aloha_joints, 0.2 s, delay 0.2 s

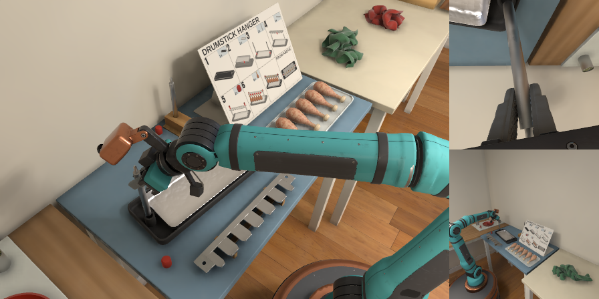R joints -33 -15 112 -1 38 1, 565 329 190, 60 39 -70, -54 84 0, 15. Camera 55 539 838, 49 -47 -73, -69 -72 0
[-0.581, -0.261, 1.947, -0.013, 0.656, 0.010, 0.14]

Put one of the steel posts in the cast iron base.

[-0.580, -0.259, 2.001, -0.013, 0.601, 0.010, 0.00]
